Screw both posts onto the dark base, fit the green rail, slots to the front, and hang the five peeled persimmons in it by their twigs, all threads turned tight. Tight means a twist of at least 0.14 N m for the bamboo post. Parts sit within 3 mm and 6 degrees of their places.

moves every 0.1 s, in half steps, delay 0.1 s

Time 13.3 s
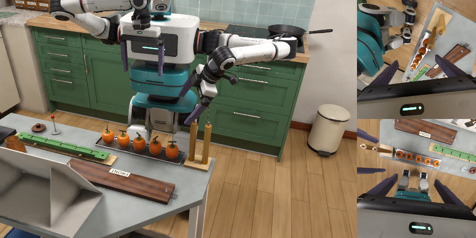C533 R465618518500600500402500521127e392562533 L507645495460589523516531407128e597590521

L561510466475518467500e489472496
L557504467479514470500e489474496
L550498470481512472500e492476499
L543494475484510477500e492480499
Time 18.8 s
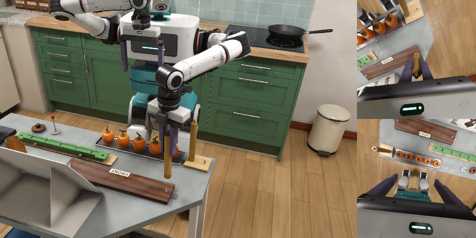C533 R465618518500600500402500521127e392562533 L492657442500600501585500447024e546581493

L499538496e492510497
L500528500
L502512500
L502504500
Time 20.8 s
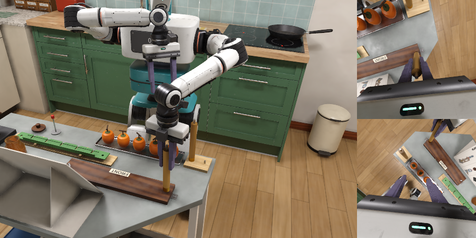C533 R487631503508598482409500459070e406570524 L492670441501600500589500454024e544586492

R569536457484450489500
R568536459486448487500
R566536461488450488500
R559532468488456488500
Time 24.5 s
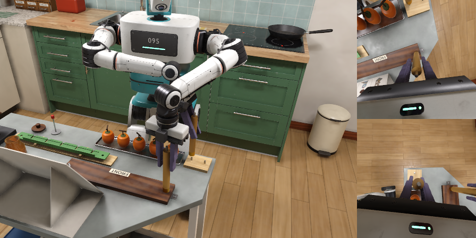C533 R518666485538591481454500411024e420601516 L491670441500600500589500454035e544586492

hold
hold
hold
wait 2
R487474502500510500500 L500500500500458500500
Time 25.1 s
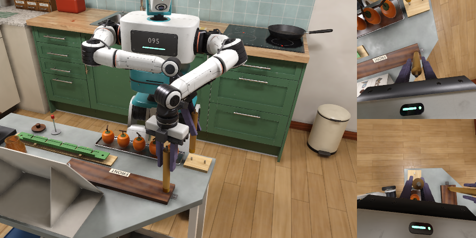C533 R518664485538591481454500411024e420599516 L491670441500600500589500454035e544586492

R469452505500522500500 L500500500500416500500
R437444509500530500500 L498500500500400500500
R411450510500532500500 L498500500500400500500
R395460508502530500500 L500500502500400500500
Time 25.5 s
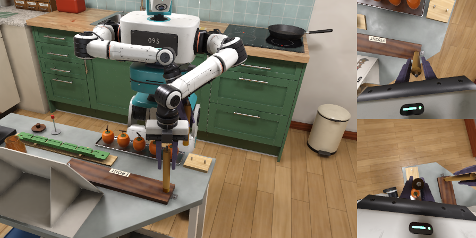C533 R509654486534590474440500420024e414593516 L491670441500600500599500511035e543585492

R388472502502528502500 L500500502500400500482
R385488496502526502500 L500500500500400500500e487484502
R386502488502524500500 L500500498500414500500
R386514480502522500500 L500500500500486500500
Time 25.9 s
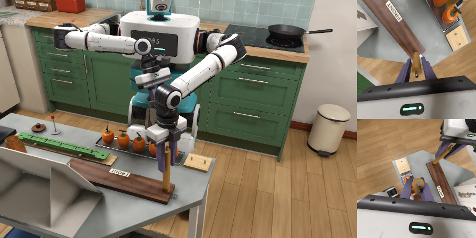C533 R485649486528590468425500434024e394587521 L491670441500600500566500575035e542583493

R389522474500522502500 L500500500500562500500
R391526472500520502500 L500500500500600500500
R392528470500518502500e433512543 L500500500500606500500
R392530470502516500500 L500500500500606500500
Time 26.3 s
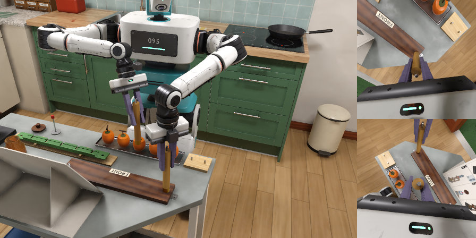C533 R461654480523590464415500447024e377590529 L491670441500600500592500540024e543584492

R393528471500514500500 L500500500500606500490
R393528473500514502500 L500500500500606500500
R393524475500514502500 L500500500500606500500
R390522476500514500500 L500500500500606500500e502502500
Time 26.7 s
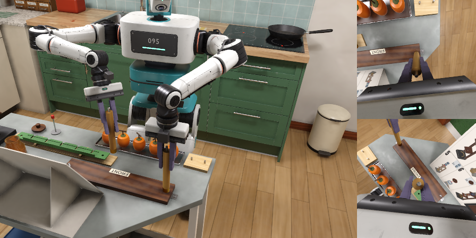C533 R437660474519591462410500456024e363594540 L491670441500600500593500462024e544587492

R388518480500512500500 L500500500500606500500
R389514484500512502500 L500500500500606500500
R393512485500512502500 L500500500500606500500
R405508487500510500500 L500500500500606500500
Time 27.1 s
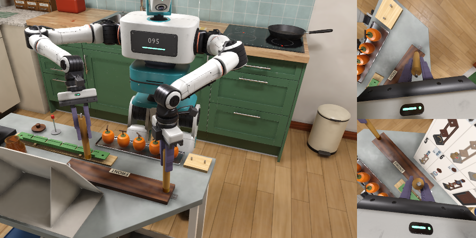C533 R413664470515591461406500465024e354598551 L491670441500600500538500408024e545588492

R422504492500508500500e482496533 L500500500500606500500
R448504495e491496519 L500500500500606500500
R470506497500502502500 L500500500500606502500
R486516500 L500500498500606500500
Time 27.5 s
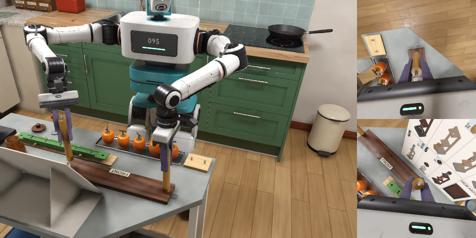C533 R398665468513591460405500469024e350598558 L491670441500600500461500408024e546590491

R496522499 L500500498500606500500
R500516500 L500500500500606502500e502502498
L500500500500606500500
L500500500500606500500
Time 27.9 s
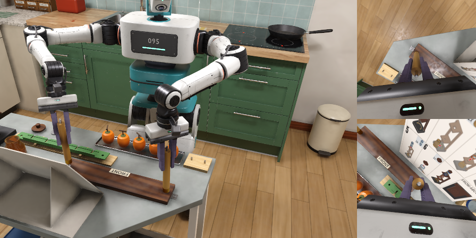C533 R397669468513591460405500469024e350600558 L491670441500600500407500464024e546592491

L500500498500604500511
L498500498500606500500
L500500500500598500500
L500500500500562500500
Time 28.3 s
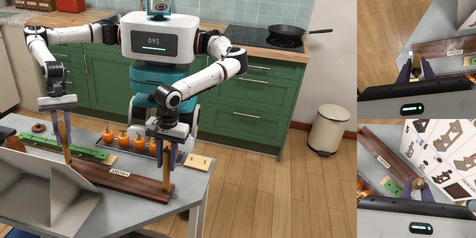C533 R397669468513591460405500469024e350600559 L491670441500600500409500541035e547593491

hold
hold
hold
R500500500 L500500502502456500500
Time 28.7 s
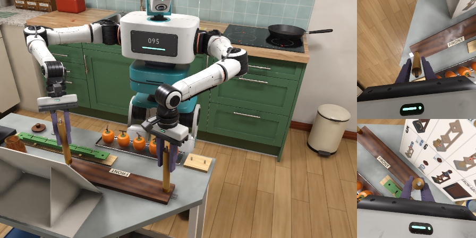C533 R397669468513591460405500469024e350600559 L491670441500600500417500556035e547594491

R498502500 L500500502502412500500e498488502
R498506500 L500500500500396500500
R500508500 L500500500500396500500
R500508500 L500500500500396500500
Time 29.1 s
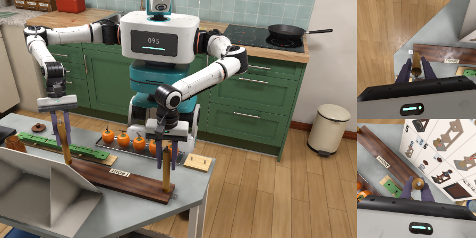C533 R397670468513591460405500469024e350600558 L491670441500600500400500498035e547592491

R500506500 L500500498500396500500
R500510500 L500500500500396500500
R500514500 L500500500500402500500
L500500500500438500500
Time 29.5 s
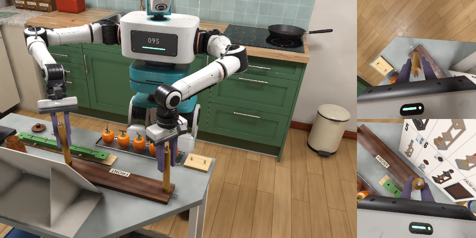C533 R397672468513591460405500469024e350601558 L491670441500600500430500429035e546592491

L500500500500478500500
hold
hold
R500502498500500500511 L500500500500456500500
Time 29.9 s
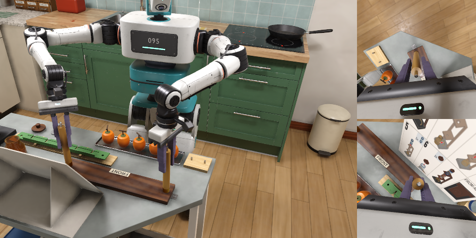C533 R397672468513591460405500469024e350601558 L491670441500600500444500417035e546591491

L500500500500412500500e496488501
L500500500500398500500
L500500498500396500500
L500500500500394500500
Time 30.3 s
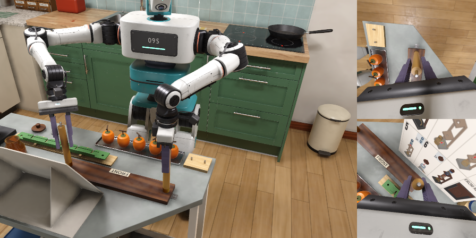C533 R397673467513591460405500469035e350601558 L491670441500600500502500400035e545589491

L500500500500394500500
R499498504506500501500 L500500500500396500500e494490501
R499498504513500504500 L500500500500396500500
R499496506521500506500 L500500500500396500500
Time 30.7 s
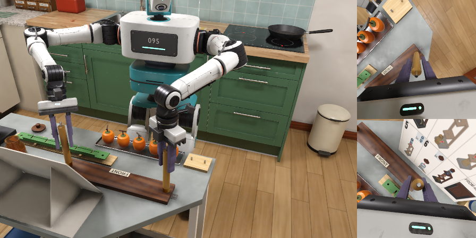C533 R397673468512592463405500469035e350601558 L491670441500600500572500431035e544588492

R497494508527502509500 L502500500500396500500
R497492508529500509500 L500500500500396500500
R498492510529500509500 L500500500500394500500e493484503
R498492510527500509500 L500500500500394500500
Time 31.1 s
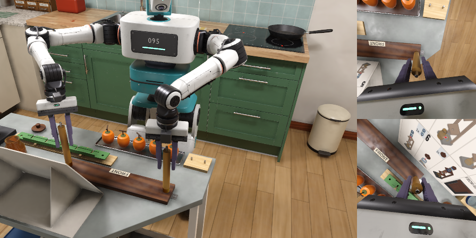C533 R396671469506598482405500469035e355598549 L491670441500600500600500502035e544586492

R497492508525500509500 L500498500500396500482
R497494506519500507500 L498500500500396500500
R499496504513500504500 L498500500500402500500
L500500502500438500500
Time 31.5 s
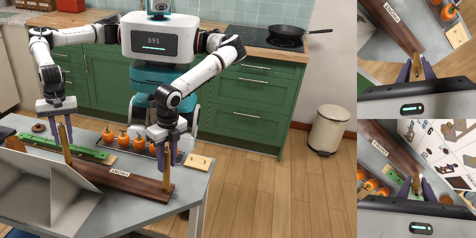C533 R396670471500600498405500469035e363596540 L491670441500600500569500572035e543583492

R500500500502500500500
hold
L500500498500500500500
hold
R500500500 L500500500500500500490
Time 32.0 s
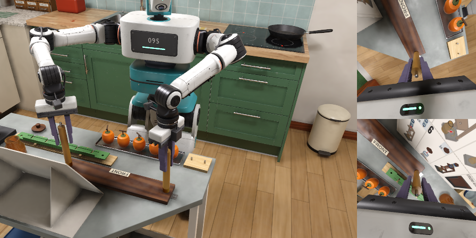C533 R396670471500600500405500470035e364596539 L491670441500600500555500584024e542583493

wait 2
R500500500500500500481 L500500498500544500500
L500500498500588500500
L500500498500604500500
R500500500500508500500 L500500498500606500500e504506501
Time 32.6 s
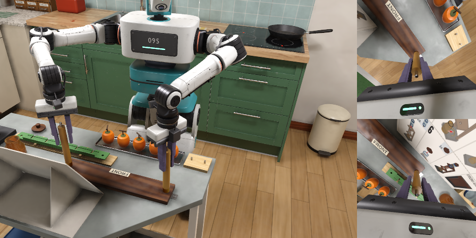C533 R396670471500600500405500470035e364596539 L491670441500600500578500562024e543584492

R500500500500546500500 L500500498500608500500
R500500500500588500500 L500500498498608500500
R500500500500608500500 L500500498498606500500
R500500500500612500500e502490498 L500500498500606500500
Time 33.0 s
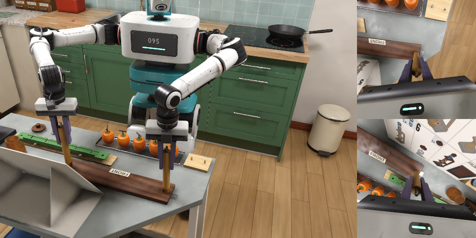C533 R396670471500600500400500503024e364596539 L491670441500600500599500487024e544586492

R500500500500612500500 L498500498500606500500
R500500500500612500500 L498500498498606500500
R500500500500612500500 L498500498500606500500
R500500500500612500500 L498500498500606500500e502504500
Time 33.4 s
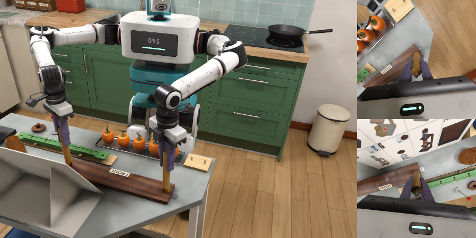C533 R396670471500600500435500576024e364595539 L491670441500600500560500420024e545588492

R500500500500610500500 L498500500500606502500
R500500500500610500500 L498500500500606502500
R500500502500612500500e502490498 L498500500500606502500
R500500502500612500500 L498500500500606502500
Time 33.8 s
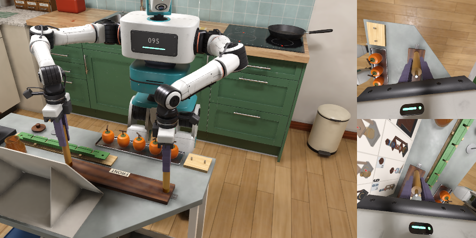C533 R396670471500600500513500599024e364594539 L492670441501600500485500401024e545590491

R500500502500612500500 L498500500500606502500
R500500502500612500500 L498500500500606502500
R500500502500612500500 L498500500500606502500
R500500502500612500500e502490500 L498500500500606502500e504500501
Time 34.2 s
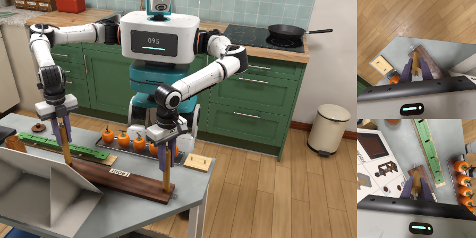C533 R396670471500600500583500556024e365592539 L491670441500600500419500441024e546592491

R500500502500612500500 L498500500500606500500
R500500502500612500500 L498500500500606500511
R500500502500612500500 L500500500500606500500
R500500502500610500500 L500500500500598500500
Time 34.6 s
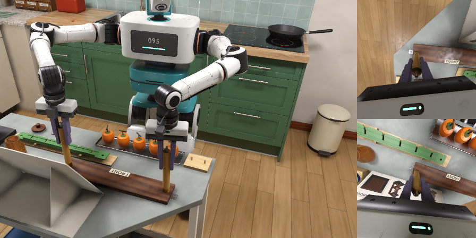C533 R396670471500600500597500476024e365591539 L491670441500600500401500517024e546593491

R502500502500610500500e502490500 L500500502502562500500
R502500502500612500500
R502500502500612500500 L500500502500504500500
R502500502500612500511
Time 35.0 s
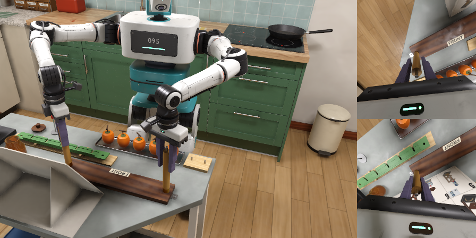C533 R396670471500600500548500412024e365589539 L491670441500600500420499560035e547594491

R502500502500612500500e504486499
R502500500500604500500
R502500500500564500500
R500500500500524500500
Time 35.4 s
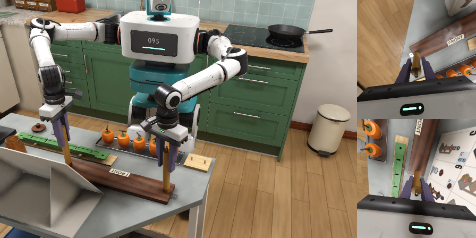C533 R396670471500600500468500405025e366587539 L491670441500600500420500560035e547594491

hold
R500500500
hold
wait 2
R500500500500456500500 L500500500500456500500
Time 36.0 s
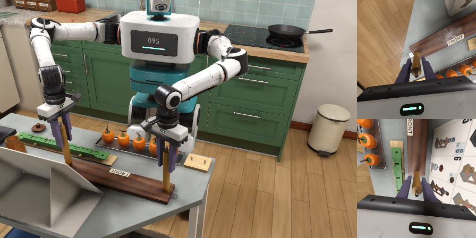C533 R396670471500600500458500409035e366587538 L491670441500600500420500560035e547594491

R500500500500414500500 L500500500500410500500
R498500500500398500500 L500500500500394500500
R500500500500398500500 L500500500500394500500e500490502
R500500500500398500500 L500500500500394500500
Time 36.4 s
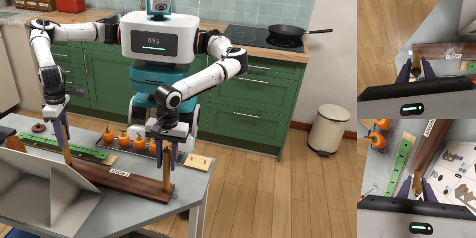C533 R396670471500600500508500400035e366589539 L491670441500600500401500512035e547593491

R500500500500398500500 L500500498500394500500
R500500500500398500500e497502504 L500500498500394500500
R500500500500398500500 L500500500500394500500
R500500500500396500500 L500500500500394500500
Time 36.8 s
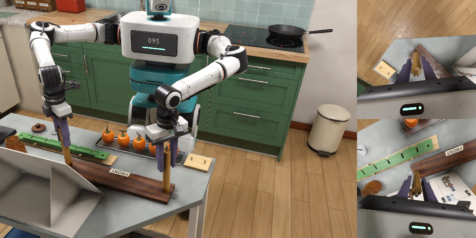C533 R396670471500600500575500434035e365590539 L491670441500600500422500437035e546592491

R500500500500396500500 L500500500500394500500e496488501
R500500500500398500500 L500500500500394500500
R500500500500398500500 L500500500500396500500
R500500500500398500500 L500500500500396502500
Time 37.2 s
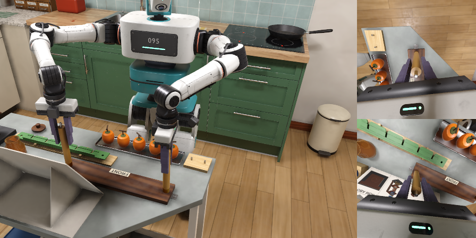C533 R396670471500600500600500505035e365591539 L491670441501600500490500400035e545590491

R500500500500398500500 L500500500500394500500
R500500500500398498500e500500502 L500500500500394500500e495484503
R500502500500398498500 L500500500500394500500
R500500500500398500500 L500498500500394500500
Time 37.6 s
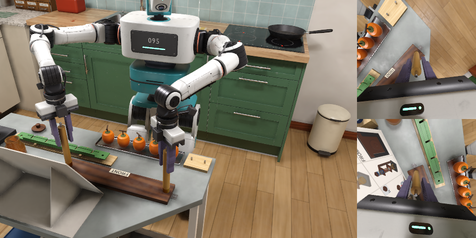C533 R396670471500600500568500573035e364593539 L491670441500600500564500423035e545588492

R500500500500398500500 L500500500500394500500
R500500500500398500500 L500500500500394500500
R500500500500398500481 L500500500500394500500
R500500500500396500500 L500500500500394500500
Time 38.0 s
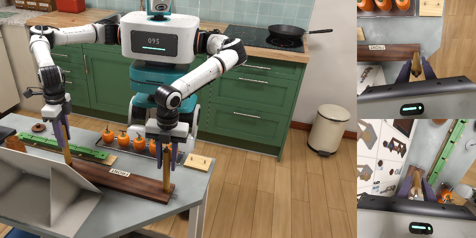C533 R396670471500600500498500600035e364594539 L491670441500600500600500492035e544586492

R500500500500410500500 L500500502500394500482
R500500500500484500500e500494502 L500500500500394500500
R500500502500560500500 L500500500500410500500
R500500500500596500500 L500500500500482500500
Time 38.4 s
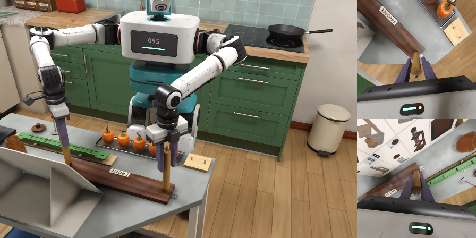C533 R396670471500600500450500587024e364595539 L491670441500600500575500566034e543584492

R500500500500604500500 L500500500500560500500e498504498
R500500502500604500490 L500500500500600500500
R500500502500602500500 L500500500500606500500
R500500502500602500500e502490498 L500500500500606500490
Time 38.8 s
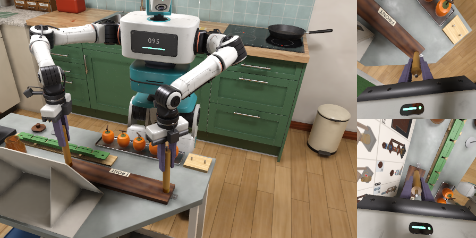C533 R396670471500600500522500598024e364594539 L491670441500600500589500546024e543584492

R500500502500604500500 L500500500500606500500
R500500502500604500500 L500500500500606500500
R500500502500602500500 L500500500500606500500
R500500502500602500500 L500500500500606500500e502502500
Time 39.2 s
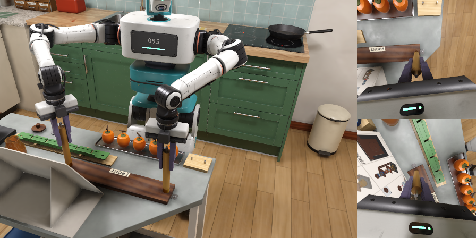C533 R396670471500600500584500555024e364592539 L491670441500600500595500468024e544587492

R500500502500604500500 L500500500500606500500
R500500502500604500500 L500500500498606500500
R500500502500602500500 L500500500500606500500
R500500502500602500500e505488497 L500500500500606500500
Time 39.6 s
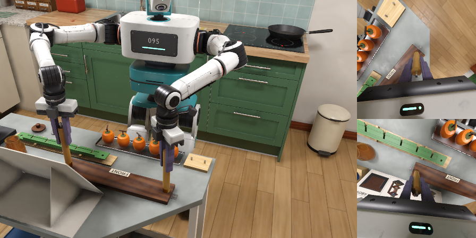C533 R396670471500600500598500481024e365591539 L491670441500600500544500410024e545588492

R500500502500604500500 L500500500500606502500
R500500502500604500500 L500500500500606500500
R500500502500602500500 L500500500500606500500
R500500502500602500500 L500500498500606502500
